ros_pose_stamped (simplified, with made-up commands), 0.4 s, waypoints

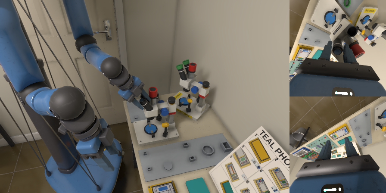R 396 -390 300, 32 0 -95, 0 100 0, 44. L 446 -70 238, 49 17 -86, 53 73 44, 38. Base. Camera 543 -684 801, -11 75 -65, 99 14 -1
right_pose: {position: {x: 0.3961, y: -0.3904, z: 0.2995}, orientation: {x: 0.000, y: 0.987, z: -0.002, w: 0.162}}
right_gripper: {position: 0.0440}
left_pose: {position: {x: 0.4462, y: -0.0705, z: 0.2384}, orientation: {x: 0.329, y: 0.905, z: 0.169, w: 0.208}}
left_gripper: {position: 0.0383}
base: {forward: 0.0000, left: 0.0000, turn_left: 0.000}

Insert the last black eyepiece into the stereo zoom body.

right_pose: {position: {x: 0.3960, y: -0.3906, z: 0.2994}, orientation: {x: 0.000, y: 0.987, z: -0.002, w: 0.162}}
left_pose: {position: {x: 0.4302, y: -0.0745, z: 0.2676}, orientation: {x: 0.329, y: 0.905, z: 0.169, w: 0.209}}
base: {forward: -0.0001, left: 0.0000, turn_left: 0.000}
